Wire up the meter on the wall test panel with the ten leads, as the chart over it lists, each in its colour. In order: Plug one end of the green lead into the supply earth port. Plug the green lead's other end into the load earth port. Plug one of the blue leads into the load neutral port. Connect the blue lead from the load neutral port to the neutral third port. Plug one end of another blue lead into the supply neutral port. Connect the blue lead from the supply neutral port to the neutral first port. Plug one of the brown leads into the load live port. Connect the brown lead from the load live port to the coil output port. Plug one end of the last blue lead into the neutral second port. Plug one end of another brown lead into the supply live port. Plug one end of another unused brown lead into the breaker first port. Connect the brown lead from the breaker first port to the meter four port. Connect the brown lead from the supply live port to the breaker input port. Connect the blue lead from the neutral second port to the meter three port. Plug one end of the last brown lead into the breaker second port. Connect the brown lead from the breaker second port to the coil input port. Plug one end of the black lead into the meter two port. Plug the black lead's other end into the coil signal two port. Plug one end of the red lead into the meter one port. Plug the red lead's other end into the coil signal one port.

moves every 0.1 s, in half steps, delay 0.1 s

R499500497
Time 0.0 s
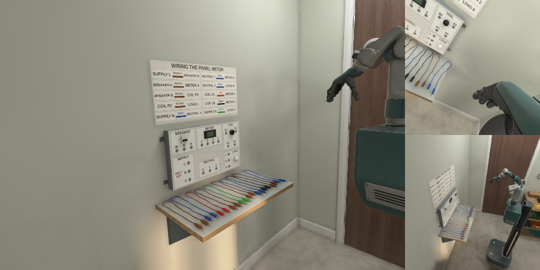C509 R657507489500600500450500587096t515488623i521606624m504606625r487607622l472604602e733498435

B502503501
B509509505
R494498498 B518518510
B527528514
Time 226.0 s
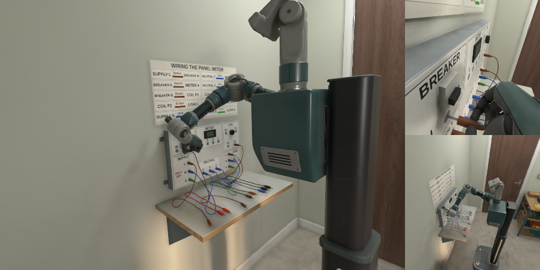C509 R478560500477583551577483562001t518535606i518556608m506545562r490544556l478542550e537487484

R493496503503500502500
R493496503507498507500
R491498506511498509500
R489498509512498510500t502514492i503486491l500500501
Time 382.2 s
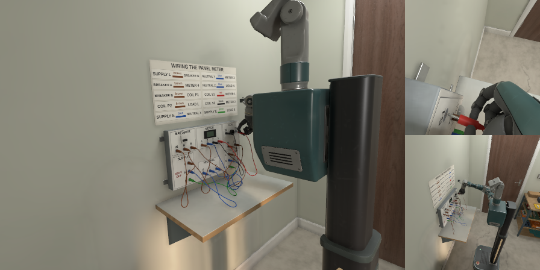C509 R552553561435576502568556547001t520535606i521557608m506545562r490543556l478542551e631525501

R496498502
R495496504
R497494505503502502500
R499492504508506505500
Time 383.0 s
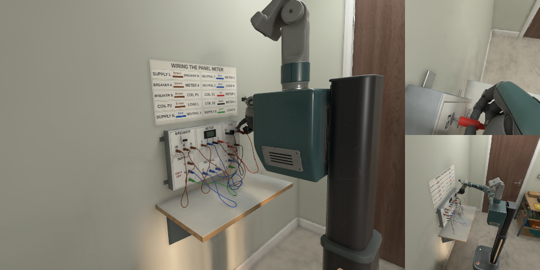C509 R551551564429570513566557549002t519535606i519557607m506545562r490543556l478542551e634525500

R486498510t501522486i505480486
R486496510502502501500t501524485i505478485
R485496512i505478484
R483496511
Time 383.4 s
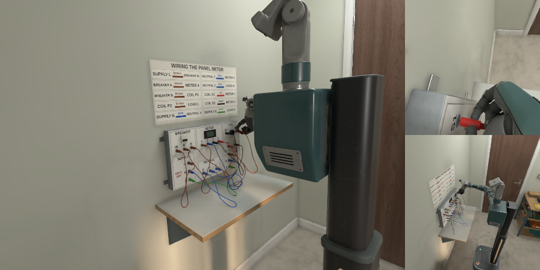C509 R549551566428566519565557549001t517535606i518557608m506545562r490543556l478542551e634526500

R481498511t505523485
R480500513
R478498515e488496507
R481498514
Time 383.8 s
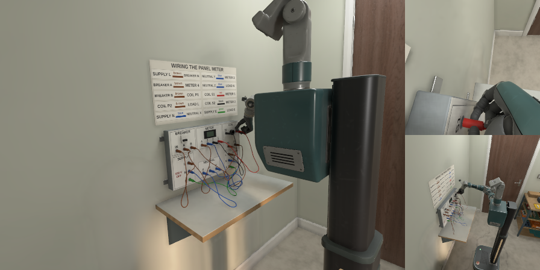C509 R548551568428566520566557549000t514536605i518558609m506545562r490543556l478542551e632526501

R481498514
hold
R487498508
R501502498
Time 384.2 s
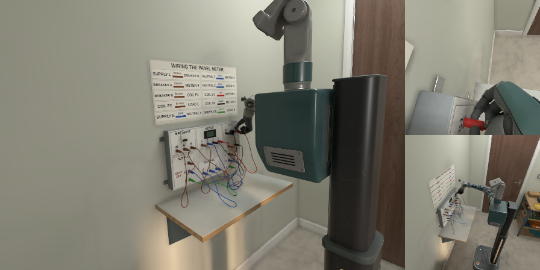C509 R547551568428567519566557549000t513536605i518558609m506545562r490543556l478542551e631526502

R505502492
R503502492
hold
R499502494
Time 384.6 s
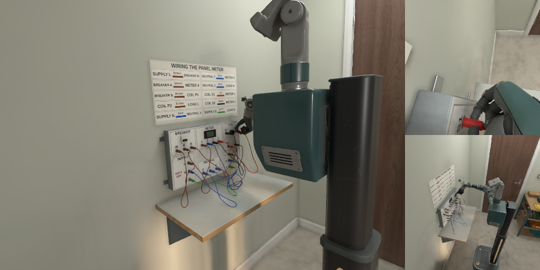C509 R548551568427566519565557550000t515536605i518557609m506545562r490543556l478542551e633525501

hold
hold
hold
hold
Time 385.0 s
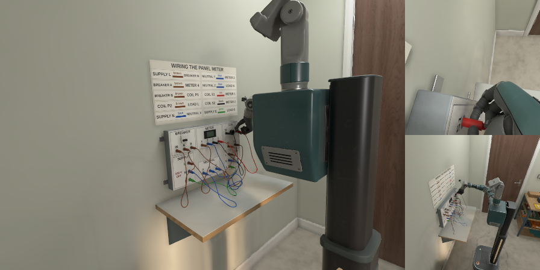C509 R548551567427566519565557550000t515536606i519557609m506545562r490543556l478542551e633525500

Ri505477482
hold
hold
R499500497i505478483
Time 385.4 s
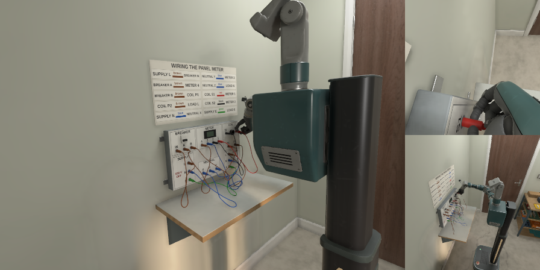C509 R548551567427566519565557550000t515536606i519557609m506545562r490543556l478542551e634525500

R498500499t504515492i503486489m500499504r500499502l500499501
Rt502502499i500499497m500499506r500498506l500499503
R502500497t502499501i500502499m500499508r500496507l500499505
R508494496t502492501i499509500m500499505r500498508l500499504
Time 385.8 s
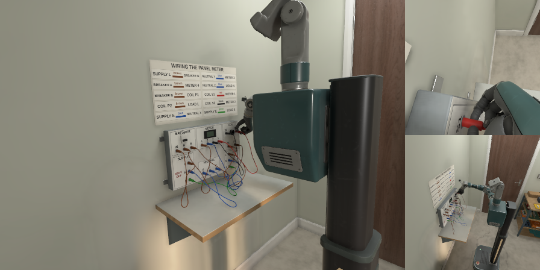C509 R548551567428566519565557550000t515536606i518558608m506544566r490542558l478541552e633525500

R514486493t501485501i498515500m500500503r500500506
R524478485t500486499i498514499m500500502r500500503l500500502
R530474472t500493500i499507500m500500504r500501501
R539472459t500499500i500501500m500500503l501500502
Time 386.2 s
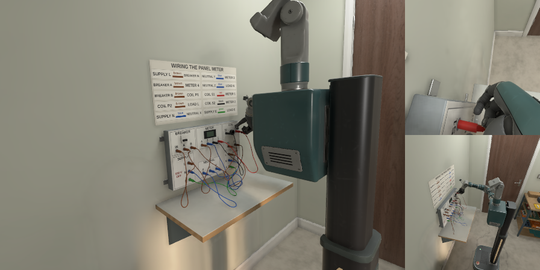C509 R551549566427566519565557549021t517522607i517572608m506544571r490540567l478540557e636524499

R545474446
R551474438r500500499
R551474433l500499501
R550474435
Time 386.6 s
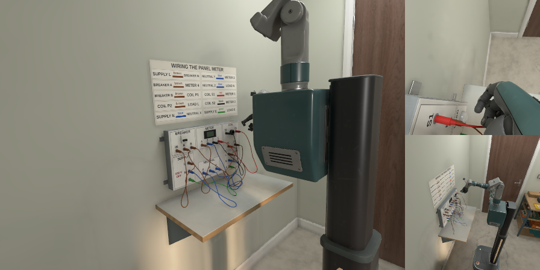C509 R561543556427566519565557549023t517521607i517573608m506544574r490540567l479540558e647518491

R548476438
R542478444
R535482454
R520490473
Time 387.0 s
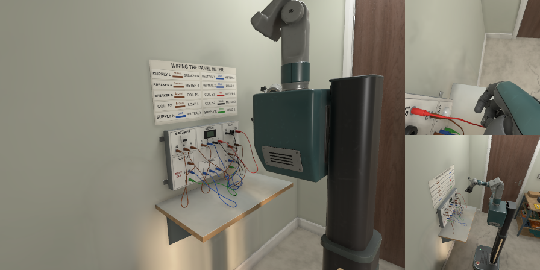C509 R572538543427566519565558549023t517521607i517573608m506544574r490540566l478539559e659510479

hold
hold
hold
hold
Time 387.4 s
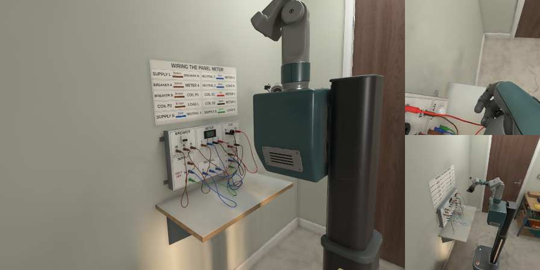C509 R575537540427566519565558549023t517521607i517573608m506544574r490540566l478539559e662508475

hold
hold
R498496496
hold
hold
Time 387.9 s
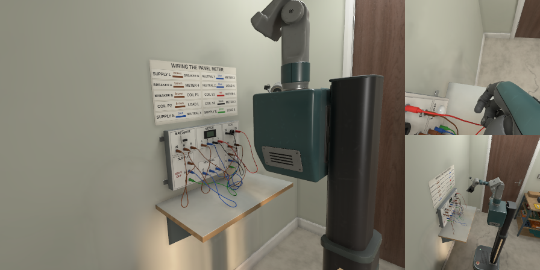C509 R574537540427566519565558549023t517521607i517573608m506544574r490540566l478539559e661508476

hold
hold
hold
hold
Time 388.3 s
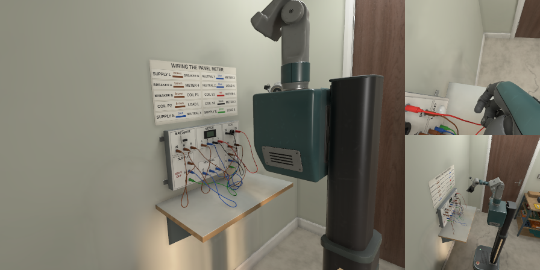C509 R574537540427566519565558549023t517521607i517573608m506544574r490540566l478539559e661509476

hold
hold
hold
hold
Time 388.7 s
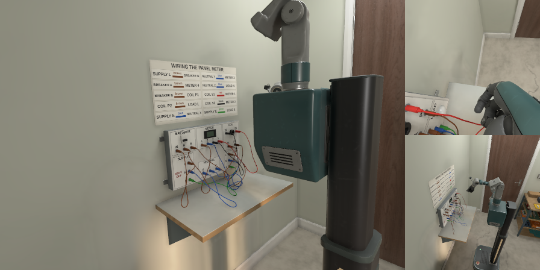C509 R574537540427566519565558549023t517521607i517573608m506544574r490540566l478539559e661509476

done
